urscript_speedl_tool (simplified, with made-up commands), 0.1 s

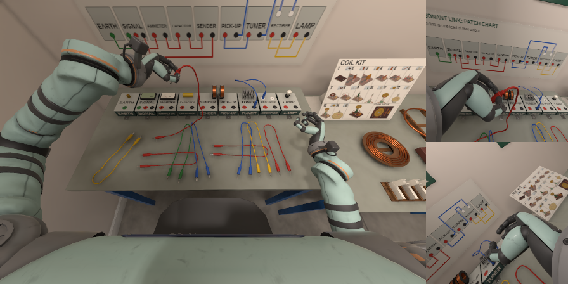R 297 380 327, -64 0 77, 77 0 64, 11, tips 14 23 91, 14 57 91, 5 36 62. L -92 248 359, 75 62 22, 29 -1 -96, 0, tips 14 -30 90, 16 -46 91, 5 -38 53. Base. Head 0 55. Camera 578, 0 86 50, 100 0 0

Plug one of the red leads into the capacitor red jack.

right: speedl(in_tool([0.000, 0.000, 0.000, 0.00, 0.00, 0.00]), a=5)
right: rq_move(219)
right: set_thumb([0.000, 0.000, 0.000])
right: set_index([0.000, 0.000, 0.000])
right: set_middle([0.000, 0.000, 0.000])
left: speedl(in_tool([0.216, 0.001, -0.083, -0.02, 0.60, -0.02]), a=5)
left: rq_move(255)
left: set_thumb([0.000, 0.000, 0.000])
left: set_index([0.000, 0.000, 0.000])
left: set_middle([0.000, 0.000, 0.000])
set_base([0.000, 0.000, 0.00])
set_head([0.00, 0.00])
